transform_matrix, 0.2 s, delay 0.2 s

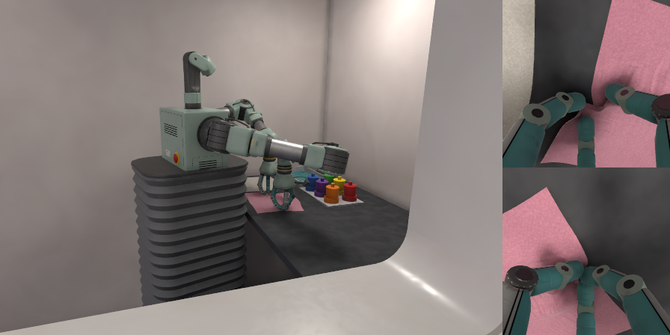R 334 -177 893, 1 -1 -100, -99 -13 0, 2, tips 0 -12 144, -2 2 144, -12 6 142. L 398 30 896, 1 2 -100, 52 -85 -1, 26, tips 0 30 147, 7 -6 148, -20 -12 147. Base. Camera -479 -1257 1396, 50 83 -24, 86 -52 1
right matrix: 0.129 -0.992 0.006 0.334 -0.992 -0.129 -0.012 -0.177 0.012 -0.005 -1.000 0.893; gripper: 0.002; thumb: 0.000 -0.012 0.144; index: -0.002 0.002 0.144; middle: -0.012 0.006 0.142
left matrix: 0.854 0.520 0.008 0.398 0.520 -0.854 0.016 0.030 0.015 -0.010 -1.000 0.896; gripper: 0.026; thumb: 0.000 0.030 0.147; index: 0.007 -0.006 0.148; middle: -0.020 -0.012 0.147
base: 0.000 0.000 0.000

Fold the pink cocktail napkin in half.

right matrix: 0.132 -0.991 -0.002 0.332 -0.991 -0.132 -0.010 -0.176 0.009 0.004 -1.000 0.890; gripper: 0.000; thumb: 0.000 0.000 0.138; index: -0.017 -0.009 0.131; middle: -0.002 0.001 0.137
left matrix: 0.857 0.516 0.000 0.396 0.516 -0.857 0.009 0.027 0.004 -0.008 -1.000 0.889; gripper: 0.011; thumb: 0.000 0.019 0.143; index: -0.008 0.005 0.138; middle: -0.007 -0.005 0.141
